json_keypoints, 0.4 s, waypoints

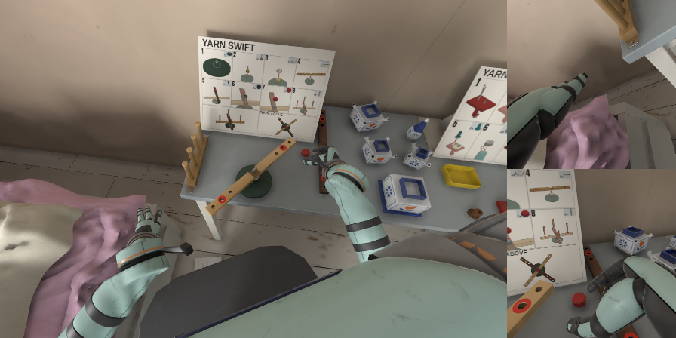R 397 -327 100, 59 32 -74, 45 -89 -2, 26, tips 13 13 105, 13 66 106, 5 37 63. L 317 164 53, -2 14 -99, -99 -17 0, 24, tips 47 -87 63, 23 -120 82, 4 -127 88. Base. Camera 110 -16 671, 46 -20 -87, -33 -94 4
{"right": {"points": [326.4, -364.7, 188.9, 386.9, -306.2, 100.4, 407.8, -347.1, 99.6], "thumb": [12.8, 12.7, 104.8], "index": [12.9, 65.8, 105.9], "middle": [5.2, 36.6, 62.6]}, "left": {"points": [319.8, 147.2, 172.0, 295.4, 160.6, 53.2, 338.4, 167.8, 53.2], "thumb": [46.9, -87.2, 62.5], "index": [22.9, -120.1, 81.8], "middle": [3.6, -126.8, 88.4]}, "base": [0.0, 0.0, 0.000]}

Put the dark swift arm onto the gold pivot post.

{"right": {"points": [322.1, -366.9, 182.3, 399.5, -341.4, 91.3, 400.3, -387.5, 90.8], "thumb": [12.9, 13.0, 104.8], "index": [12.9, 65.5, 105.9], "middle": [5.2, 36.6, 62.5]}, "left": {"points": [319.8, 147.2, 172.1, 295.4, 160.5, 53.3, 338.6, 167.8, 53.3], "thumb": [47.0, -87.5, 62.7], "index": [23.2, -121.0, 81.0], "middle": [3.5, -130.0, 84.2]}, "base": [0.0, -0.1, 0.000]}
